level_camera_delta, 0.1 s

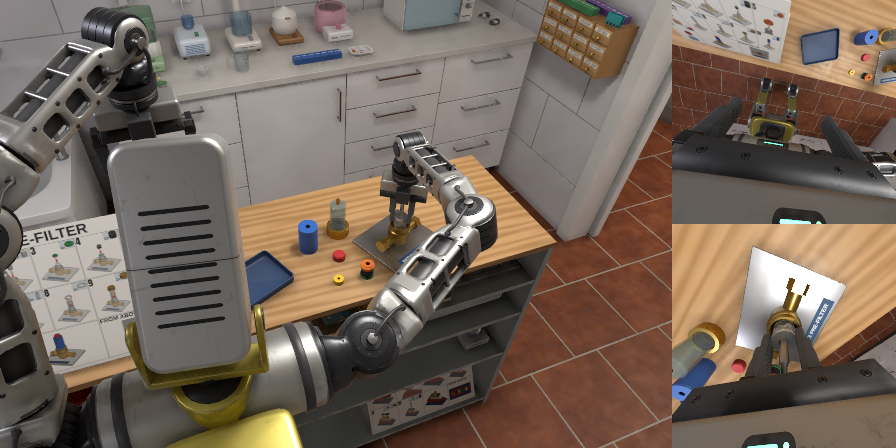R 169 839 922, 0 100 0, 97 0 -24, 31. L -273 467 616, 0 100 0, 94 0 35, 110. Base. Camera 931, 1 68 73, 100 -1 0

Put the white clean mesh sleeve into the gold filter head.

R500500500500500500527 L500500500 B500500500
